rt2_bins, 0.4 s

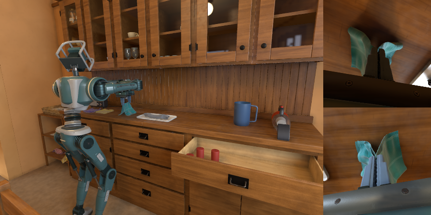R 454 -60 301, 6 1 -100, -17 99 0, 3. L 576 -40 301, 0 0 -100, 17 -98 0, 2. Base. Camera -834 -1260 599, 85 50 -20, 50 -86 -3

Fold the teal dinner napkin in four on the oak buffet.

0 129 120 150 123 127 128 251 129 121 151 125 126 128 252 128 128 128
